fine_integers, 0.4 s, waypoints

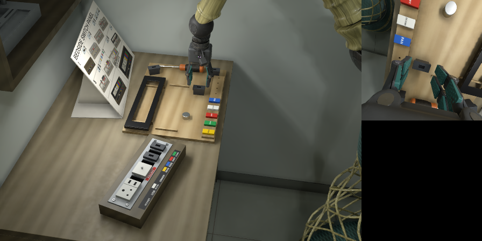R 471 -633 860, 1 1 -100, 85 -52 0, 58. Base. Camera 1052 649 1868, -28 -70 -65, -93 36 0
47149,-63349,85986,-27407,-15312,-119,5821,0,0,0

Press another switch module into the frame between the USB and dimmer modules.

47149,-63349,85786,-27532,-15223,-1,5818,-5,12,3
